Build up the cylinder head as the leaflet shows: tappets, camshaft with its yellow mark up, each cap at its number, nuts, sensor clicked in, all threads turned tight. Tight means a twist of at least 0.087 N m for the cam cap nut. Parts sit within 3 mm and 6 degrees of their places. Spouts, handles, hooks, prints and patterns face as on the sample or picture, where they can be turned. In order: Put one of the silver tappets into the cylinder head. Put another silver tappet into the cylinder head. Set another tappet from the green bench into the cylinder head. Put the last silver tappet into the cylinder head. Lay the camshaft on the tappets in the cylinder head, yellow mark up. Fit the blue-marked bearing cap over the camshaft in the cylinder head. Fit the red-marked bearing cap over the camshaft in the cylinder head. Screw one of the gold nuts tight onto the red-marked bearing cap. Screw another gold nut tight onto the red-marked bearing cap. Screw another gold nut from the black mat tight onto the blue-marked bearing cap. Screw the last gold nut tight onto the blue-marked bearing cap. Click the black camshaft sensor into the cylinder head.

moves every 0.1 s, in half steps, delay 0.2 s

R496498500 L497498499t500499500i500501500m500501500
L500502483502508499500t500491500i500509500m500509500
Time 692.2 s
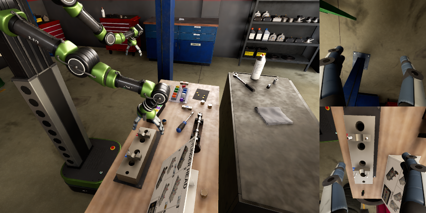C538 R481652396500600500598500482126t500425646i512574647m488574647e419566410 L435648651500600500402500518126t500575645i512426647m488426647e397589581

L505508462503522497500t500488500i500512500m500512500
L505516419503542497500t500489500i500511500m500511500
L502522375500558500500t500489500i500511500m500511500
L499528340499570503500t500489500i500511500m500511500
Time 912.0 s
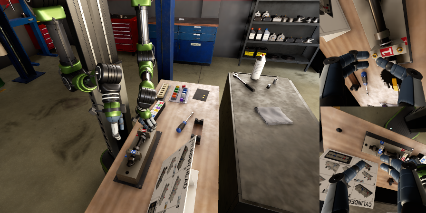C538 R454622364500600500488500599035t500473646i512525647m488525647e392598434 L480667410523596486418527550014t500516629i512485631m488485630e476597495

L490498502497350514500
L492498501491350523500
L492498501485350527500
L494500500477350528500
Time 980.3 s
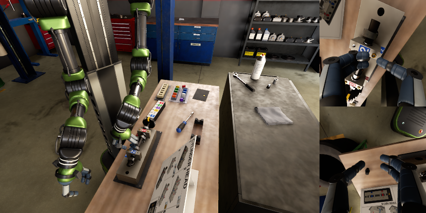C538 R414664330500600500539499592035t500473646i512525647m488525647e394607429 L456667378515599503403515482014t500516629i512485630m488485631e472597466

L494498500484354519500
L493502498486374514500
L493504498488400509500
L495508498493436505500
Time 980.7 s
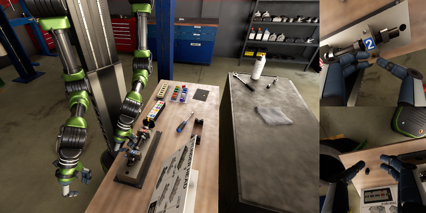C538 R414664330500600500539499592035t500473646i512525647m488525647e394607429 L455667378502600503444504417014t500516629i512485630m488485631e472602477

L496510500496466501500
L498508501
L499506503
hold
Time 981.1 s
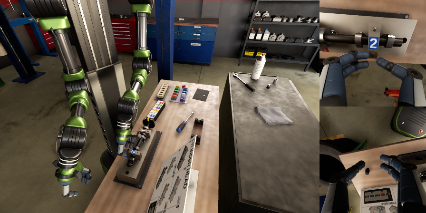C538 R414664330500600500539499592035t500473646i512525647m488525647e394607429 L454669378500600501469501405014t500516629i512485630m488485631e472603479

hold
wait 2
L501498504t500495500i500505500m500505500
hold
L501498504500502500500i500505500m500505500
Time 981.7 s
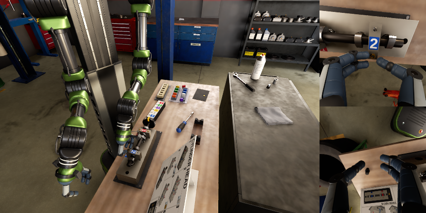C538 R414664330500600500539499592035t500473646i512525647m488525647e394607429 L454669378500600501470500405014t500516629i512485630m488485631e472603479

L501498504500504500500t500495500i500505500m500505500
Lt500495500i500501500m500505500
L501500502500508500500t500495500i500499500m500505500
L501500504500528500500t500498498i500503498m500502498
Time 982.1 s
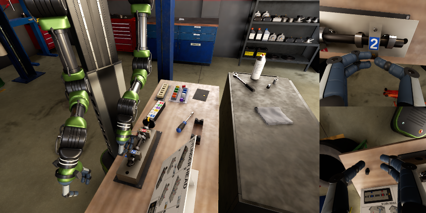C538 R414664330500600500539499592035t500473646i512525647m488525647e394607429 L454669378500600501469501405003t500510629i512489631m488491631e472603479

L502500506502552499500t500498498i500505498
L503500507507584495500i500507498m500501499
L505500507509610490500t500497499i500506498
L504500505512628487500m500502500
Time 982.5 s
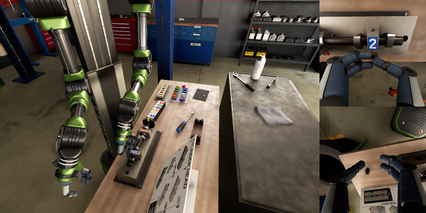C538 R414664330500600500539499592035t500473646i512525647m488525647e394607429 L454669378501600501453502412000t500508629i512490631m488494629e472602478

L506500504511636483500t500495498
L506500504509640484500i500506497m500502499
L506500504505640485500i500507496
L507500502503642490500t500494497m500502499
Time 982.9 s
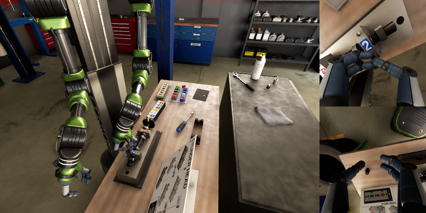C538 R414664330500600500539499592035t500473646i512525647m488525647e394607429 L455669379511599504409512461000t500508629i512490632m488496629e472598468

L509500501500642496500i500508495
L508500499501642497500m500502499
L508500499502640499500t500493497i500509495
L507500497502640499500
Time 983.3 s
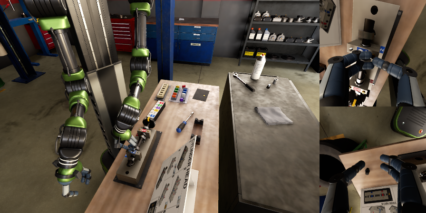C538 R414664330500600500539500592035t500473646i512525647m488525647e394607429 L456669379516598493408518535000t500508628i512490632m488497629e471594460

L507500495502640499500t500492496i500510494m500502499
L504500494502640499500
L504500494502640499500t500492495i500511493m500503498
L502500493501640497500
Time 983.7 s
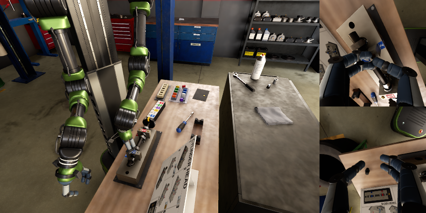C538 R414663330500600500539500592035t500473646i512525647m488525647e394607429 L457669378505598483467518593000t500508629i512490632m488498628e470591455

L500500494501640497500t500491495m500503498
L498500494501640497500t500490494i500512492m500503498
L498500494499640498500
L496500495499642498500
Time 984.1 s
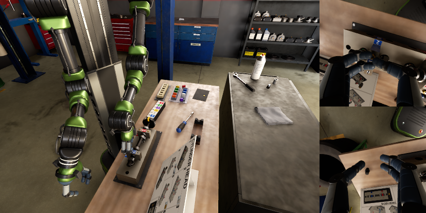C538 R414664330500600500539500592035t500473646i512525647m488525647e394607429 L457669377493598483531518593000t500508628i512490632m488499628e467589453

L494500496499642496500t500489493i500513491m500504497
L492500497499642496500
L493500498499642496500t500488492i500514490
L492500501499642498500
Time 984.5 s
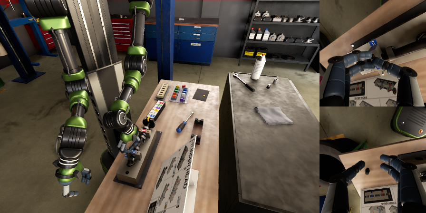C538 R414664330500600500539499592035t500473646i512525647m488525647e394607429 L456669376483598492587519545000t500508628i512490632m488499627e466591456

L492500501497642499500
L491500504497640499500t500487491i500516489m500505496
L491500505496640500500
L492500507496640500500
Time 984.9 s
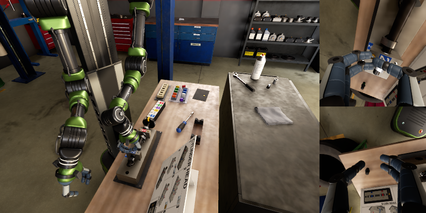C538 R414664330500600500539499592035t500473646i512525647m488525647e394607429 L455669376483598508591519463000t500508628i512490632m488500627e466595461

L493500509496638500500
L495500508496618500500t500485490i500517488m500506496
L497500508496594500500
L498500505496558500500i500518487
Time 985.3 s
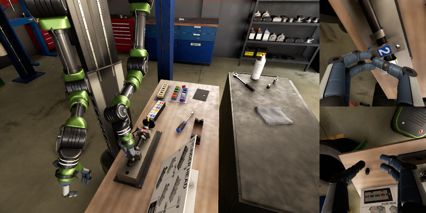C538 R414664330500600500539499592035t500473646i512525647m488525647e394607429 L454669377492598517542519411000t500508628i512490632m488500627e468598467

L500500504497532499500
Lt500483489i500519486m500507495
hold
Lt500483488i500520485m500508494
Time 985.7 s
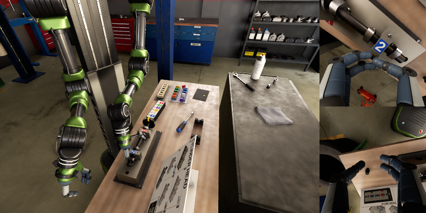C538 R414664330500600500539499592035t500473646i512525647m488525647e394607429 L454669377497598517519518403000t500507628i512490632m488501627e468598469

hold
Lt500487491i500517489m500506496
L500498504t500495498i500506497m500502499
L500496504t500501500i500499500m500499500
L500494504t500502500i500498500m500497500
L500490504500494500500t500504500i500496500m500496500
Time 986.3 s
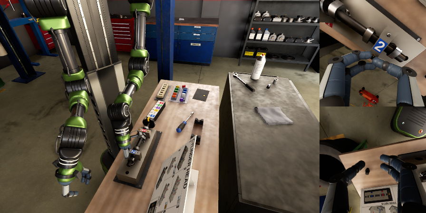C538 R414664330500600500539499592035t500473646i512525647m488525647e394607429 L454669377497598517518518403000t500507629i512489632m488500628e468598469

L501488502500474500500t500507500i500493500m500489501
L502486499498446501500i500496499m500488502
L503488497498414501500t500505501i500499499m500490502
L503492497500388500500m500494502
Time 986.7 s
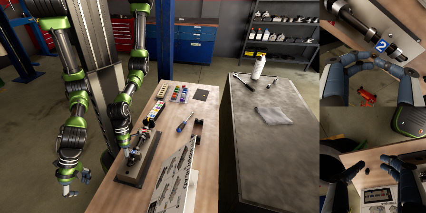C538 R414664330500600500539499592035t500473646i512525647m488525647e394607429 L454668377494598517534518408010t500514629i512484631m488490629e468598469

L505496496500372500500
L505496496499364498500m500498501
L507498497499360498500
L508496499499360498500
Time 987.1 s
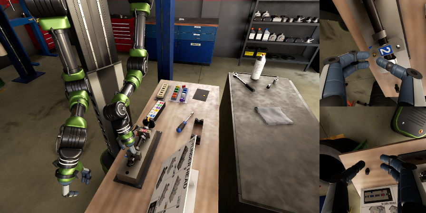C538 R414664330500600500539499592035t500473646i512525647m488525647e394607429 L455667377485598511579519442013t500516629i512485631m488486630e467596465

L509498501499360498500
L510498503499360498500
L508498503499360498500
L508498505501360497500
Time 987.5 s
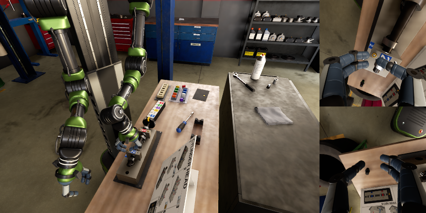C538 R414664330500600500539499592035t500473646i512525647m488525647e394607429 L455667376482598497597519514014t500516629i512485631m488485630e466593458

L508498505501360497500
L507498508502360499500
L506498510502360499500
L504498511502360499500
